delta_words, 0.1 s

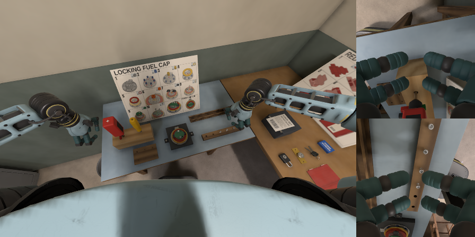R 276 539 294, -1 100 0, 43 0 -90, 12, tips 19 -14 108, 19 14 108, -19 15 108, -19 -14 108. L -381 517 212, 0 100 0, -9 0 100, 16, tips 19 16 109, 19 -16 109, -19 -16 109, -19 16 109. Base. Head 0 60. Camera 632, 0 87 50, 100 0 0

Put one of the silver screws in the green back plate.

R right 47 down 20 away 8 ccw 6 tipright 1 close 1t500500501i500500501m500500501r500500501 L close 1t500500500i500500500m500500500r500500500 B500500500
